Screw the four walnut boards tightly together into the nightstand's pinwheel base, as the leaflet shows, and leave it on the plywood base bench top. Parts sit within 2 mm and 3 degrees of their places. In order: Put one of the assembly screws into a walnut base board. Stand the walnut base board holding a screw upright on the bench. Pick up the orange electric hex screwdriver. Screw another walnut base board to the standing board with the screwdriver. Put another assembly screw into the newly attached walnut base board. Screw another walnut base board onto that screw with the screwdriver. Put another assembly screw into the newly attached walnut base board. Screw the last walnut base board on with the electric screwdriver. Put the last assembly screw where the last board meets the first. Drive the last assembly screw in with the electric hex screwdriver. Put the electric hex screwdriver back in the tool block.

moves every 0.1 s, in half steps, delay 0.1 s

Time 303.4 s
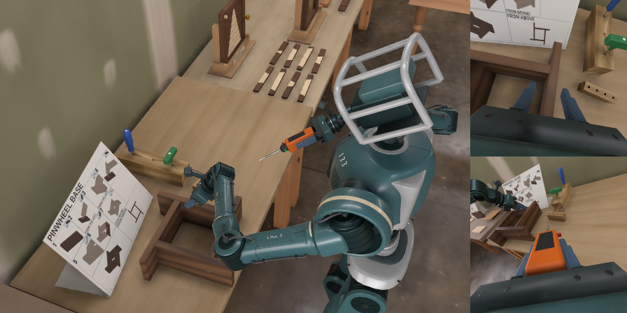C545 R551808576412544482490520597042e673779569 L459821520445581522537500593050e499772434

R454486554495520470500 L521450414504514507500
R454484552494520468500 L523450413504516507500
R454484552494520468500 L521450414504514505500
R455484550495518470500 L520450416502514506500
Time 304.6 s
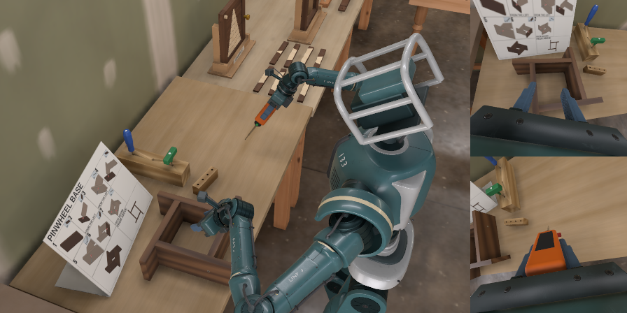C545 R525801605452588501538520590042e624772605 L472793475444572542561500580050e513753377

R454478548495516470500 L503492484
R456480547495518470500
R456480547497518470500
R456478545497518471500
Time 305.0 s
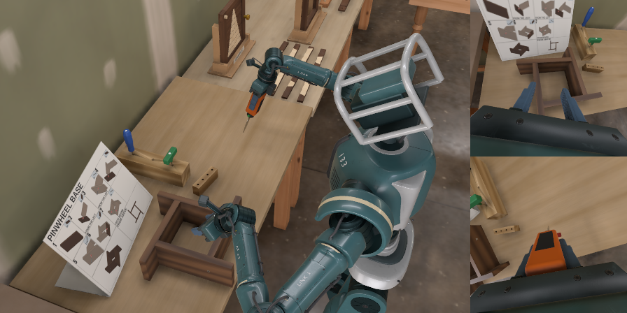C545 R516798615473596501552513584042e600771604 L473790470445571544563500578050e517750372

R457478543495516472500
R463482537497514476500
R472484530498510482500
R483488520501506489500
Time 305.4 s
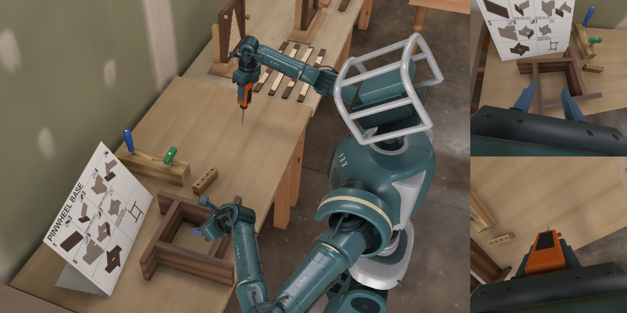C545 R506794625496600500564502576042e574758598 L473790470445571544563500578050e517750372

R492494509501504496500
hold
hold
hold
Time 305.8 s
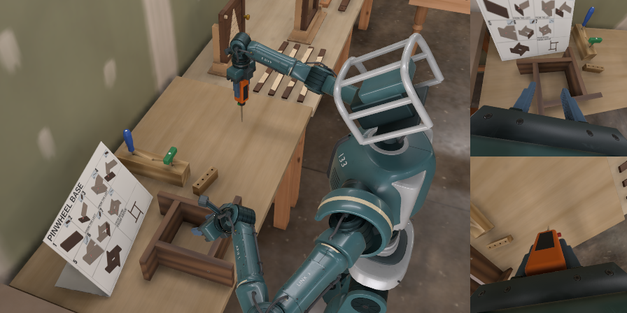C545 R505793627500600500566500575042e571756596 L473790470445571544563500578050e517750372

B503500505
B512502518
B524504536
L496504499500500500500 B535506551
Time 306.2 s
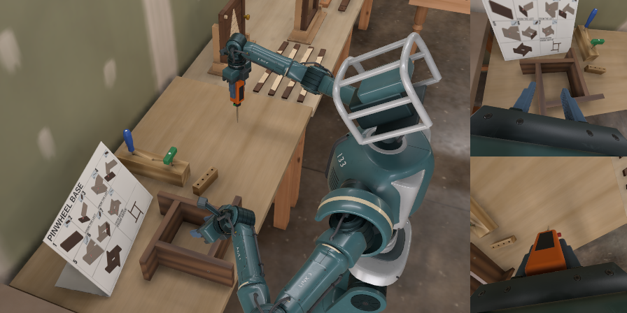C545 R498793624499600500564500577042e567756596 L471789467443571542560500580050e517750371

B543508562
B546509567
B545509567
B542508562
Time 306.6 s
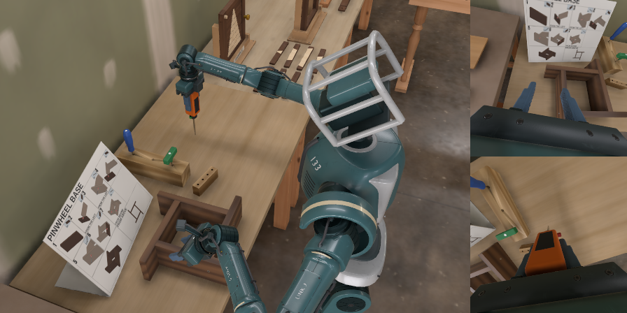C545 R448793602500600500546500589042e520756589 L455790443436571530542500591050e521750358

B534506551
B524504536
B512502519
hold
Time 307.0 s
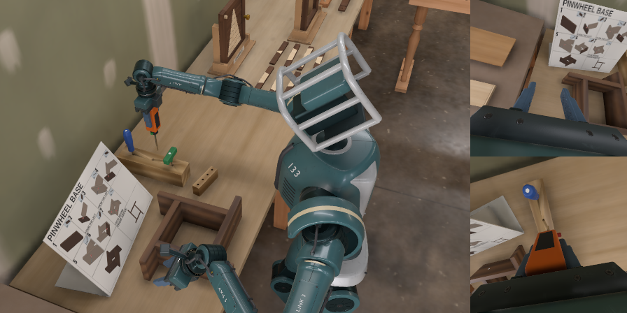C545 R423793586500600500536499593042e497756581 L448790428433571522532500595050e524750352

hold
hold
hold
hold
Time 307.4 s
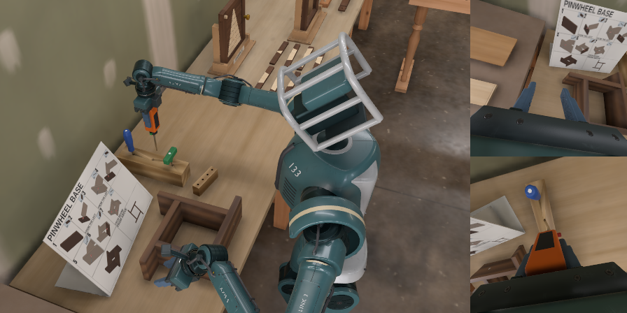C545 R425793587500600500536500593042e498756581 L449790429433571522532500595050e524750352

hold
hold
R507502517
R515506535
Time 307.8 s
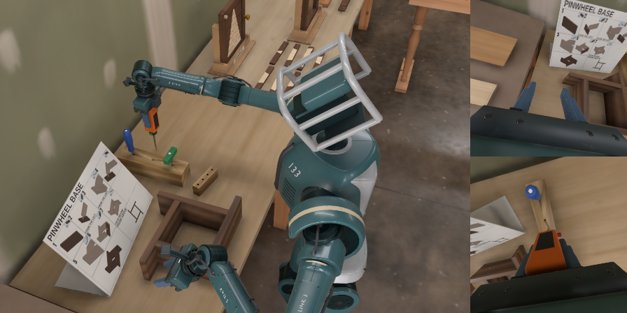C545 R424793587500600500536500593042e497756581 L449790429433571522532500595050e524750352

R525508553
R529510558
R522510543
R508508512
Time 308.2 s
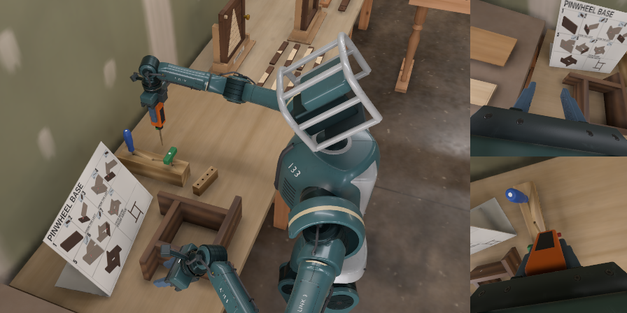C545 R430796598500600500536500593042e502757588 L449790429433571522532500595050e524750352

R490504474
R476500445
R473496441
R481496453
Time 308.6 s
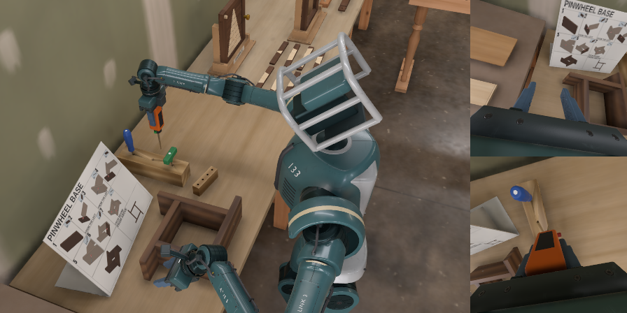C545 R426797590500600500536500593042e499758584 L449790429433571522532500595050e524750352

R490498476
hold
hold
hold
hold
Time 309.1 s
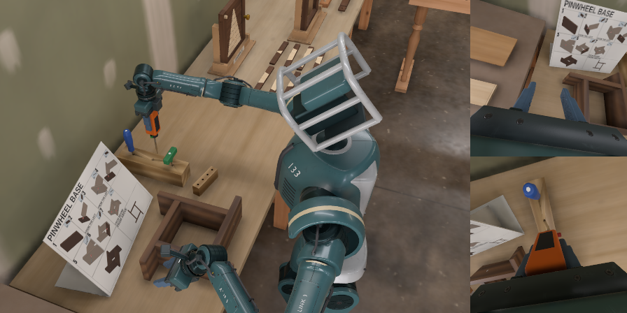C545 R425797587500600500536500593042e498758582 L449790429433571522532500595050e524750352

hold
hold
R502496499
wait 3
R495504497
R489510497
R482514495
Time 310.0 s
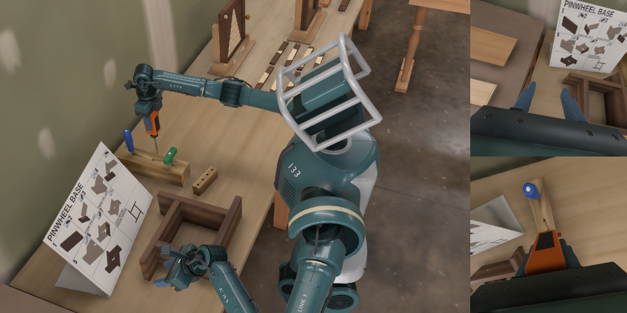C545 R425797586500600500536500593042e498758582 L449790429433571522532500595050e524750352

R479516494
R481518493
R486518496
R493518498
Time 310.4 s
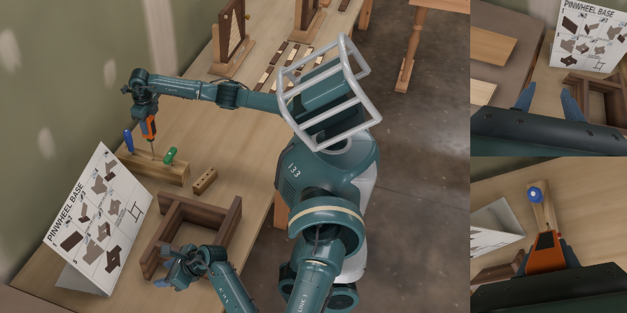C545 R421801585500600500536500593042e495757577 L449790429433571522532500595050e524750352

R498516501
R500514500
R502512499
hold
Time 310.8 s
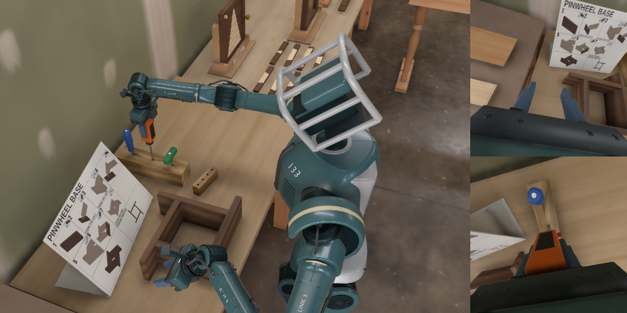C545 R420805585500600500536500593042e494757576 L449790429433571522532500595050e524750352

R500500500
hold
hold
R500508500
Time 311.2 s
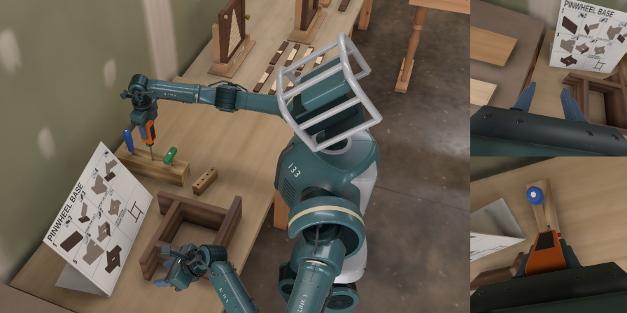C545 R420806585500600500536500593042e494758576 L449790429433571522532500595050e524750352

R500518500
R502530499
R502534499
R500534500
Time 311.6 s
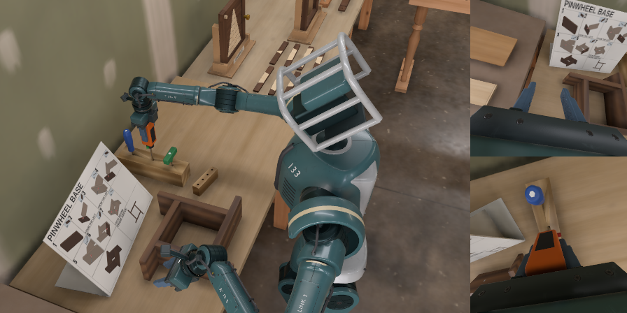C545 R420811585500600500536500593042e495760576 L449790429433571522532500595050e524750352

R502526499
R501514497
hold
hold
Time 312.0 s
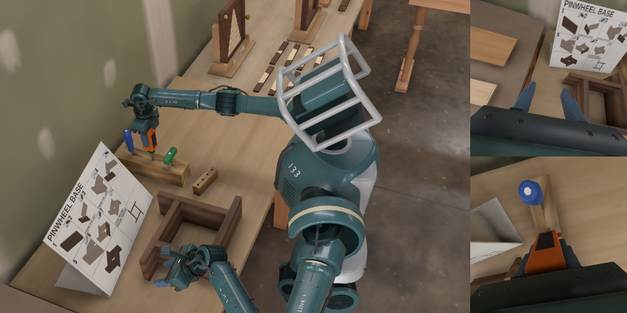C545 R420816585499600501536500593042e495762575 L449790429433571522532500595050e524750352

hold
R502498499
R502504499
R502508499
R502510499
R502510499
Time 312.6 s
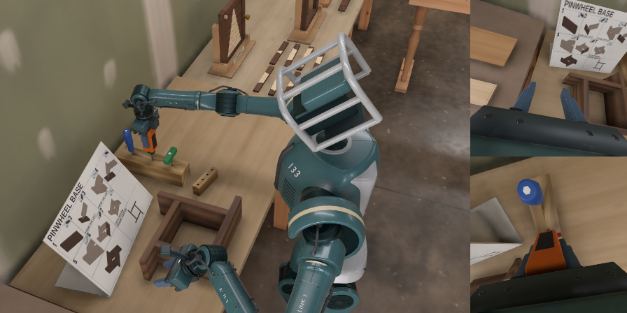C545 R420817585499600500536500593042e495762575 L449790429433571522532500595050e524750352

R502510499
R502510499
R502508499
R502506499
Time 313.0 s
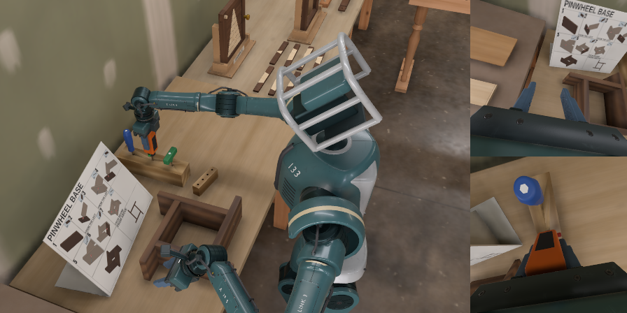C545 R420820585499600500536500593042e494763574 L449790429433571522532500595050e524750352

hold
hold
hold
R500498500500500500500
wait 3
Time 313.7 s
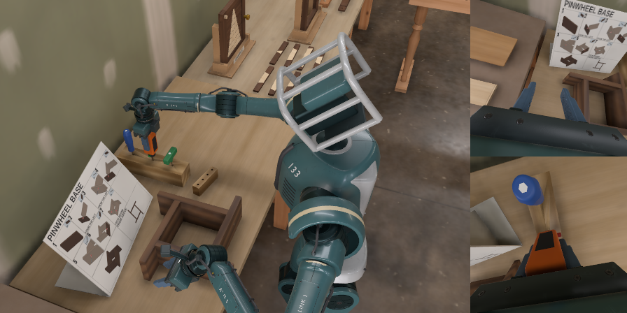C545 R420820585499600500536500593042e494763574 L449790429433571522532500595050e524750352

R500500500500500500530
hold
hold
hold
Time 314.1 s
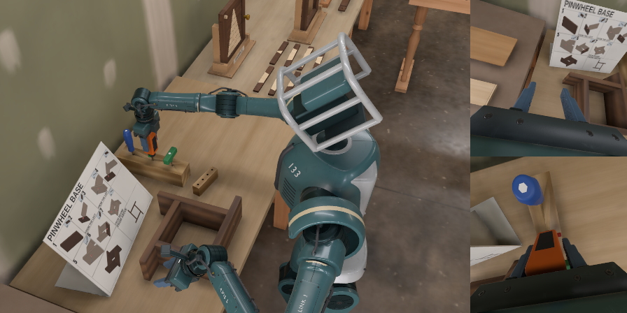C545 R420820585499600500536500593058e494763574 L449790429433571522532500595050e524750352

hold
hold
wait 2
R500496500
R502488499
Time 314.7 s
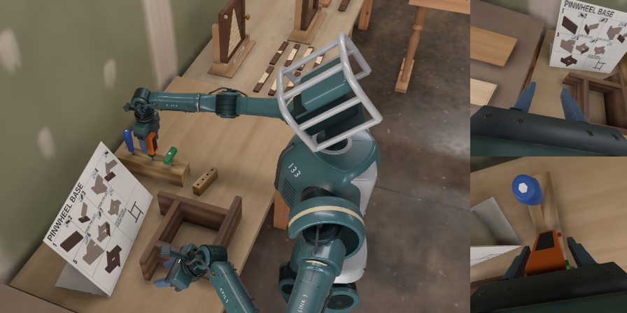C545 R420820585499600500536500593072e494763574 L449790429433571522532500595050e524750352

R502476499
R502460499
R500442500
R500426500
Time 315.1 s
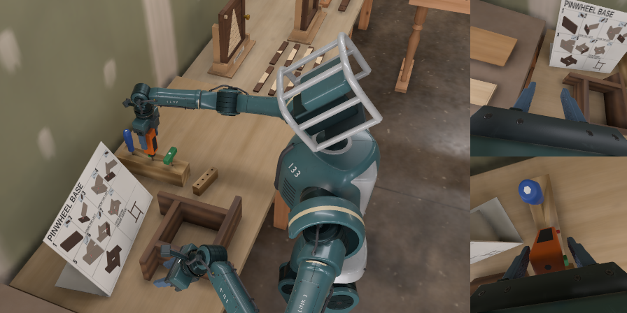C545 R420814585499600501536500593072e495762575 L449790429433571522532500595050e524750352

R508418500
R527422500
R547436498
R562450497
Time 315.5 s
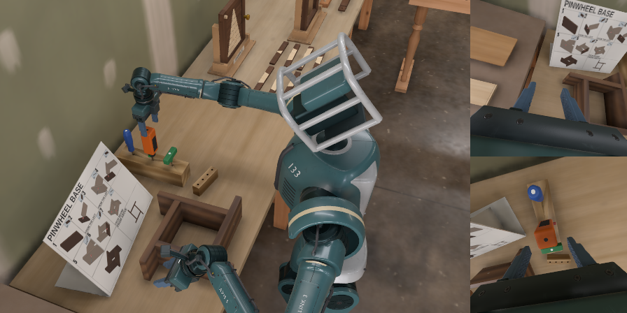C545 R424797585499600501536500593072e497757580 L449790429433571522532500595050e524750352

R566460498e550502558
R556470497e543490549
R539480498e530486535
R520490498
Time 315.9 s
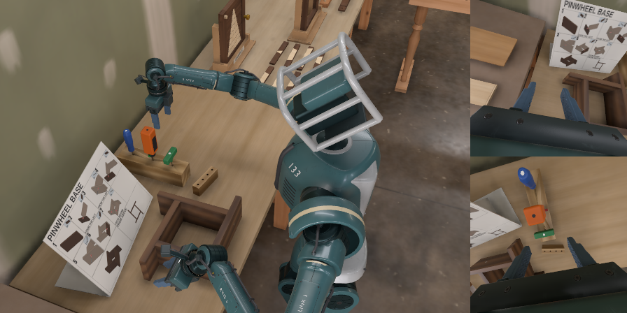C545 R436789584499600501536500593072e507758592 L449790429433571522532500595050e524750352

hold
hold
hold
hold
hold
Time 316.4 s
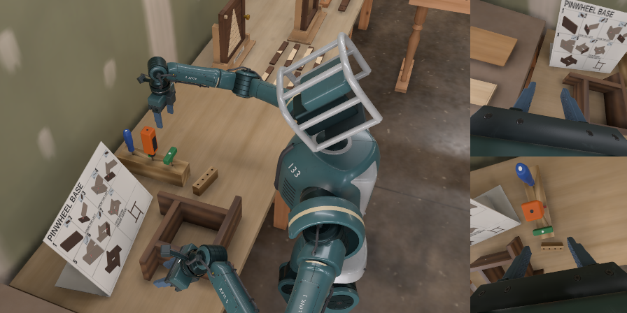C545 R437789584499600500536500593072e509757594 L449790429433571522532500595050e524750352

R497500499
hold
hold
hold
hold
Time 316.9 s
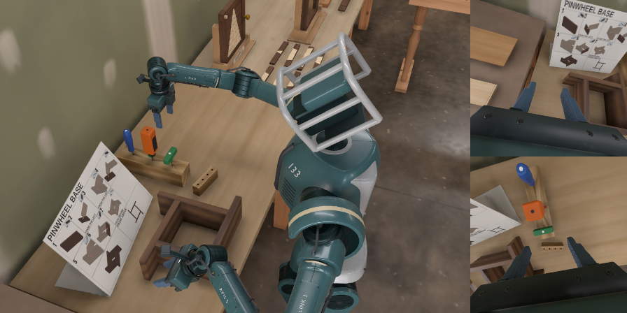C545 R437789584499600500536500593072e508757594 L449790429433571522532500595050e524750352

hold
hold
hold
hold
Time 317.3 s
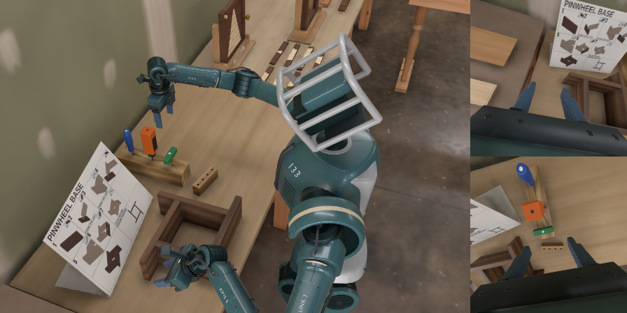C545 R437789584499600500536500593072e508757594 L449790429433571522532500595050e524750352

hold
hold
hold
hold
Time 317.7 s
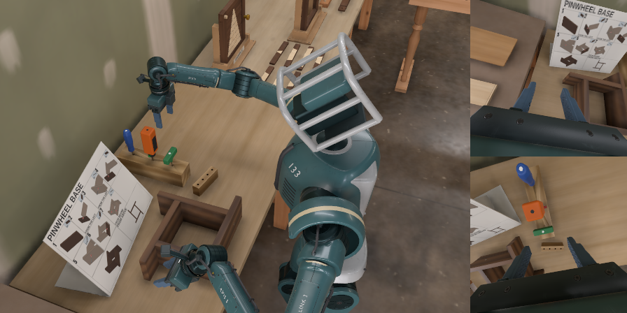C545 R437789584499600500536500593072e508757594 L449790429433571522532500595050e524750352

done
